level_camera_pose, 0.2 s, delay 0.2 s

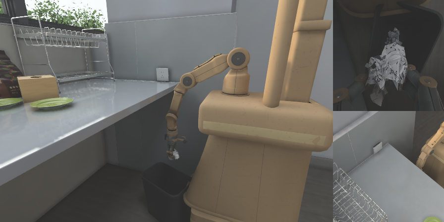R 30 539 888, 1 100 0, -42 1 -91, 25, tips 0 -27 122, 10 15 124, -10 11 124. Camera 957, 0 30 95, 100 1 0
R508635472501600500458501409025t500500500i500500500m500500500

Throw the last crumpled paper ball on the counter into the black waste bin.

R502638468495600504463502407010t500505499i500496499m500497499
